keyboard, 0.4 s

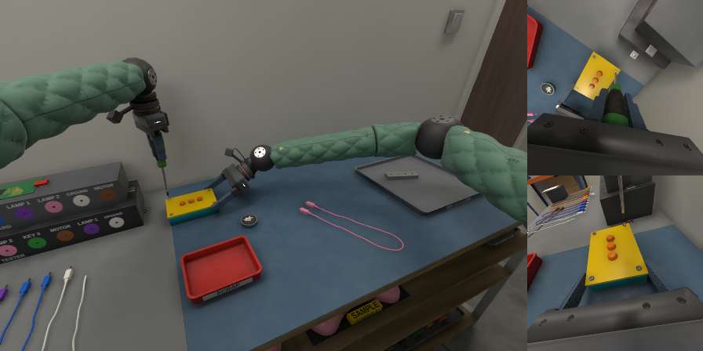R -184 454 644, -81 47 -35, -39 1 92, 100. L -313 292 636, 0 100 0, -69 0 72, 29. Base. Camera 487, -2 51 86, 100 4 0

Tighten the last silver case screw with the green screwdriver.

R> x12 L> a1 f4 w2 q13 x19
